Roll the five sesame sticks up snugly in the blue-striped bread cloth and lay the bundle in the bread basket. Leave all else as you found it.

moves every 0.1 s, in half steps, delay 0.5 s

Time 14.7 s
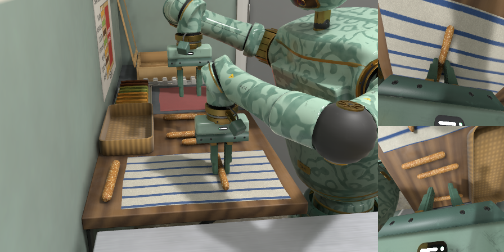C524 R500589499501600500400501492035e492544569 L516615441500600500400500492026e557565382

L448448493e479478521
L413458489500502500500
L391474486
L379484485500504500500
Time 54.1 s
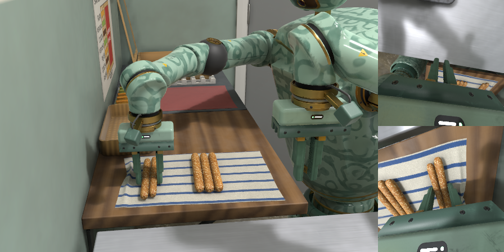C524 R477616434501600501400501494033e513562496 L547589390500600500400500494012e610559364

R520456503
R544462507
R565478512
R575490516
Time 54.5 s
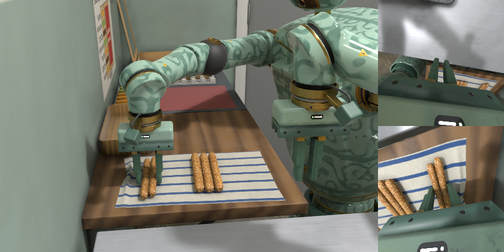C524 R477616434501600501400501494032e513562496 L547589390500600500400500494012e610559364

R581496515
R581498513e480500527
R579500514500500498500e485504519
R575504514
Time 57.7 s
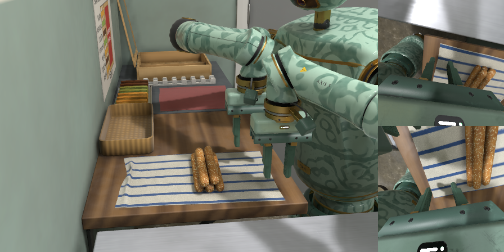C524 R535606457500600500400500494048e498552518 L543609424500600499400500494030e587561367

hold
hold
R498502500500500500482 L500502500
R492506500 L498510500
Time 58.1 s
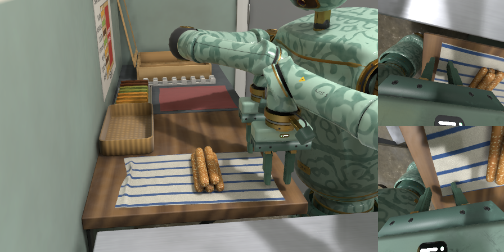C524 R542612461500600500400500494048e497557517 L544613425500600500400500494030e586564367

R490508501 L496516500
R492510500 L496516502
R496512500 L498514502
R498510500 L500510500
R500508500 L502508500
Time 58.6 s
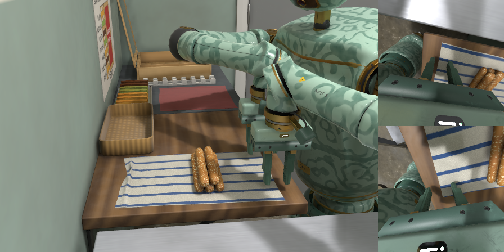C524 R542613461500600500400501494040e497558517 L544613425500600500400500494030e586564367

R500506500
R500508500 L502506500
R500508500
hold
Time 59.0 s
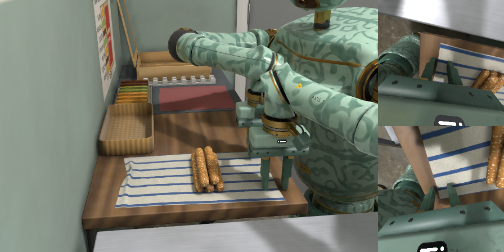C524 R540615461501600501400501494030e496559518 L543616425500600500400500494030e585566367

hold
R502506500500500500492 L502506500502500498492
hold
R502506502500500498492 L502506500500500498492
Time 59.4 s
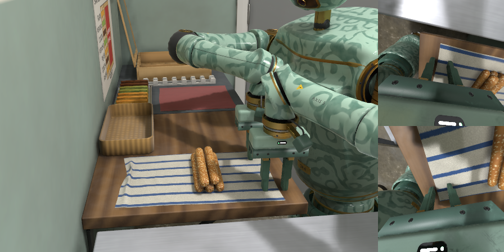C524 R540617461500600500400500494030e496560518 L543616425499600499400499494030e586566367

hold
R502506502502500498493 L502506500500500498493
hold
R502506500500500498497 L504506500502500498497
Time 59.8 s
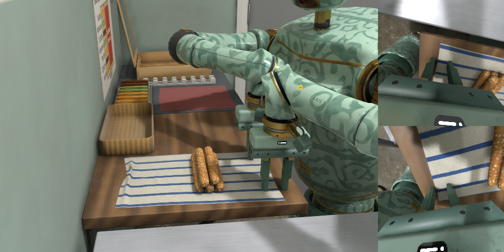C524 R540617461500600500400500494022e496560518 L543616425499600500400499494023e586566367

hold
L502506500500500500497
hold
R502506502502500500497
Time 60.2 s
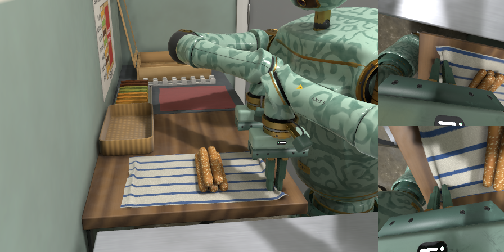C524 R540617461500600500400500494008e496560518 L543616425499600500400499494008e586566367

hold
hold
R502506500500500498500
hold
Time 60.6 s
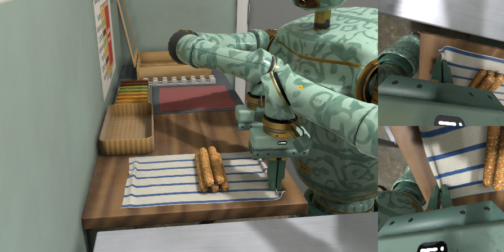C524 R540617461500600500400500494007e496560518 L543616425499600500400499494002e586566367

hold
hold
hold
hold
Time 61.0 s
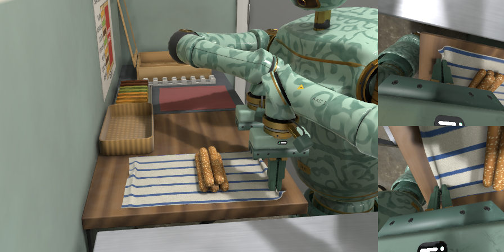C524 R540617461500600500400500494006e496560518 L543616425499600500400499494002e586566367

hold
R492486500 L492484498500502498500
R482464501 L484464497
R474444499 L474444497
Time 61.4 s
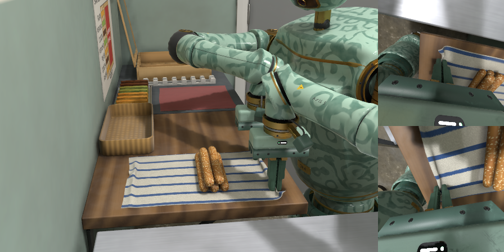C524 R540617461500600500400500494006e496560518 L543616425499600500400499494002e586566367

R470436500 L470436498500500498500
R462436498 L462438498
R454444499 L454446499
R446452497 L446454497
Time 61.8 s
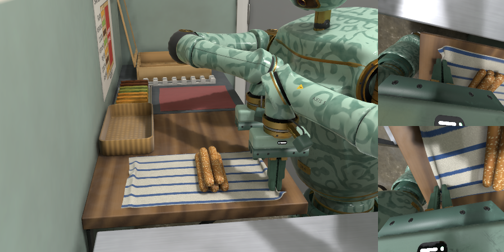C524 R539616461500600500400500494006e496560518 L543615425500600500400500494002e585566367

R438462496 L440462495
R432474496 L434476496
R430488496 L430490496
R430502496 L428504498500500502500
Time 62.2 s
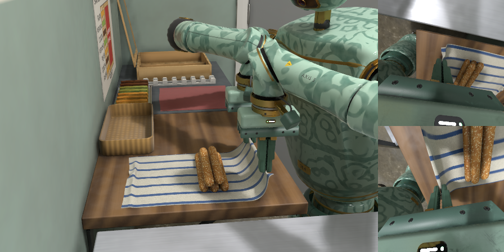C524 R533604461501600500400501494006e496551522 L536603424501600500400501494002e581558369

R432516496 L432516498
R436530496498500502500 L438532496
R446542497 L446544497
R464548498 L464550498
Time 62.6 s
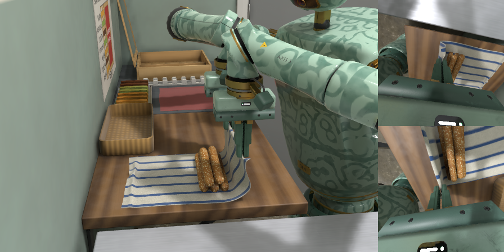C524 R520596460501600501400501494006e495546527 L524595424501600500400501495002e573553373

R480546499 L480546501
R492528498 L494528500
hold
hold
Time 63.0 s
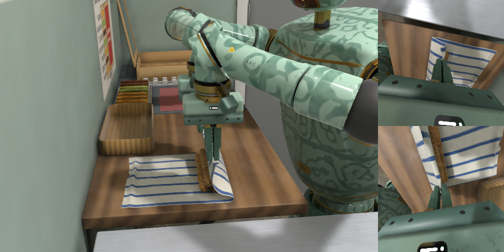C524 R506599459501600500400501494006e494547530 L509598423501600500400501495002e564556378

hold
L500502500
R502500500500500500516 L500500500500500500520
hold
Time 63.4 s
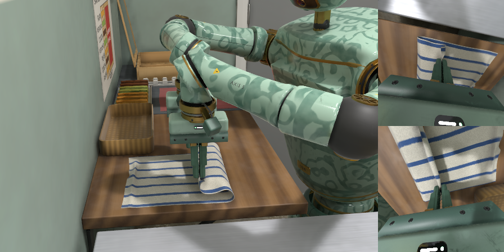C524 R500608459501600500400501494006e492552530 L504607422501600500400501495002e561562380

L502498502
hold
R496490500 L496492500
R486476501 L486478499
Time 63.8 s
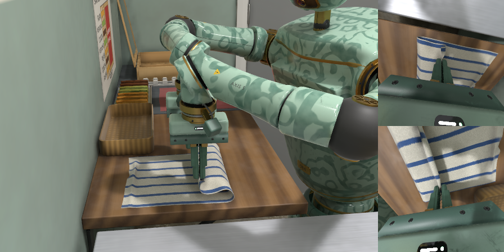C524 R500608459501600500400501494006e492552530 L504607422501600500400501495002e561563380

R460476498 L460476498
R424490496 L424490496
R395504494 L396504496
R385508492 L386510494
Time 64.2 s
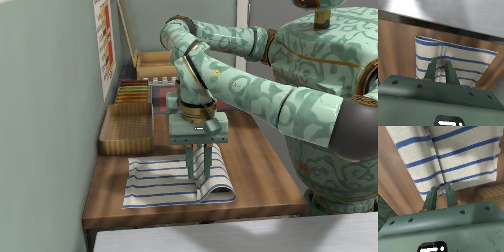C524 R500608459501600500400501494022e492552530 L504607423501600500400501495022e561563380

R391512492 L389514494
R399520494 L397522494
R424530494 L422532496
R454540497 L454542499
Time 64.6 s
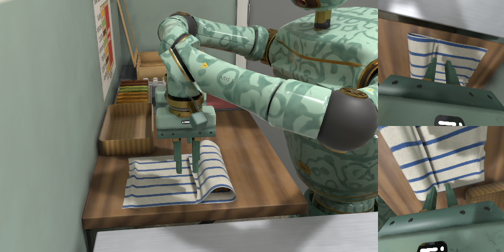C524 R492604458501600500400501494022e493550530 L495603422501600500400501495022e555561385

R482534499 L482534499
R496516500
R500502500 L500502500
R502498500500500502500
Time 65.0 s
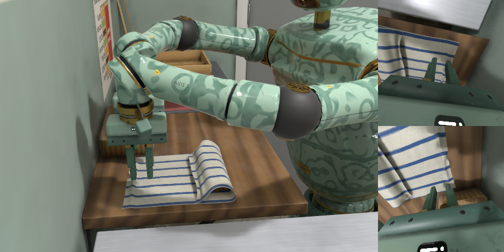C524 R469607457502600500400502494022e495553524 L472606421502600501400502495022e541564403

hold
hold
R506502500498500502508 L504502500500500500508
R514508501 L512508499500498502500
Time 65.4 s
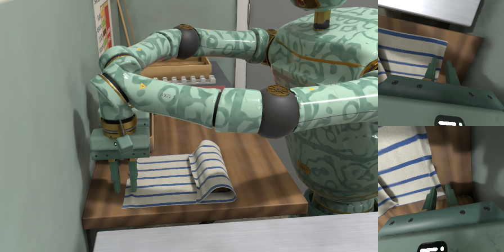C524 R463614457502600500400502494022e495557521 L466613421501600500400501495022e537567410

R518514501 L514514499
R516516499 L514516499
R510514499 L508514502
R504510502 L504510502
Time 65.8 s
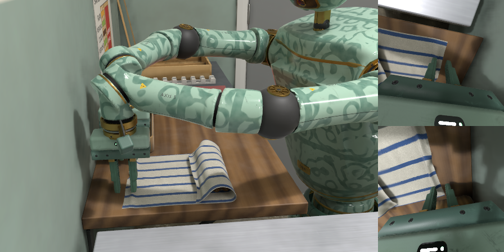C524 R463614457501600501400501494022e495557521 L466613421501600500400501495022e537567410

R502510502
R500512500
hold
R500510500
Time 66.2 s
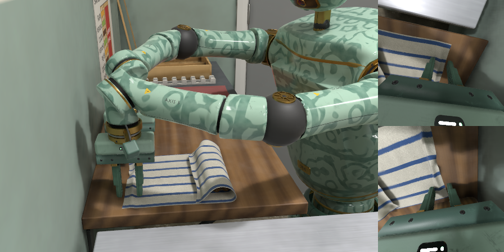C524 R466616457500600500400500494030e494558523 L468616420500600500400500494029e539569405

hold
L500508500
hold
hold
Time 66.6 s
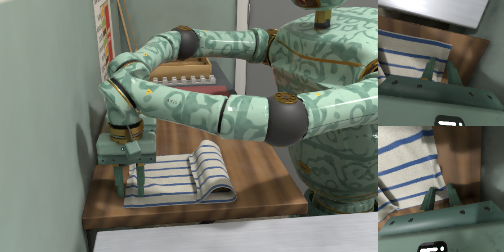C524 R466617457500600499400500494030e494559523 L469616420500600500400500494029e539569405

R500508500500500502492 L500508500500500500492
hold
R498508500500500502492 L500508500502500500492
L498508500502500500492
R496508500500500500493 L498508500500500500492
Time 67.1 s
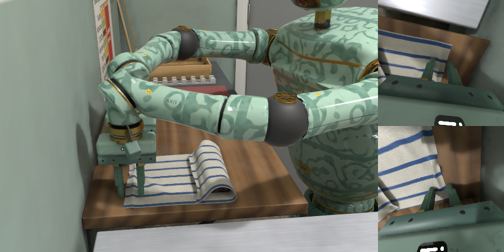C524 R466617457500600500400500494030e494559523 L469616420500600500400500494029e539570405

L498508500500500500494
R498510500500500500496 L498508498500500500496
L500508498500500500497
R498508500500500502497
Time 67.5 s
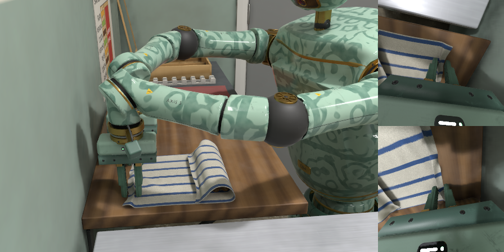C524 R467617457500600500400500494016e494559523 L469616420500600500400500494018e539570405

L498508500500500500497
R498510500
hold
L500510500
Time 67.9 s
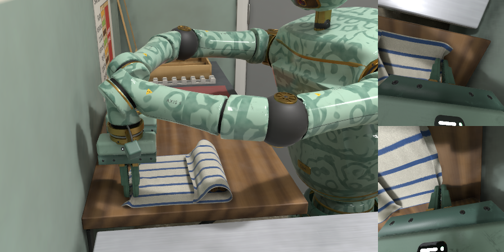C524 R466617457500600500400500494004e494559523 L469616420500600500400500494007e539570405

hold
hold
R506488502 L508490500
R516468503502498498500 L518468501
R526446503 L526444501502498500500
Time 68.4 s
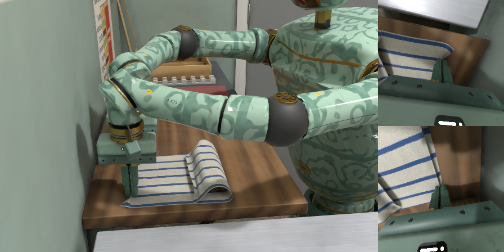C524 R466617457499600499400499494002e494559523 L469616420500600500400500494002e539570405

R532432504 L532432502
R534432504 L532432502
R534436504 L534436500
R540440504 L540438500
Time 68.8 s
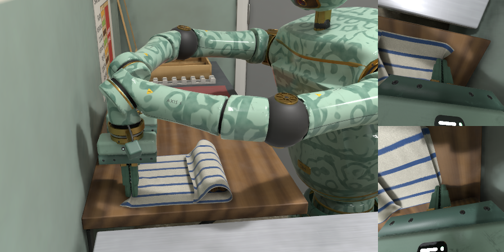C524 R466617457499600500400499494002e494558524 L470616420500600500400500494002e540569404

R546444505 L548442501500500498500
R554450507502500498500 L554448503
R558456507 L560456503
R564464504 L564464502
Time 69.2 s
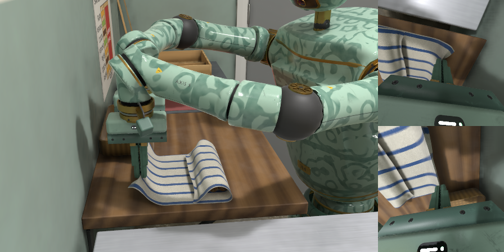C524 R472604457500600500400500494002e495550526 L475603421499600501400499493002e543563399

R568472506 L568470502
R571480508 L570478502
R573488508 L574486504
R574498506 L574496504
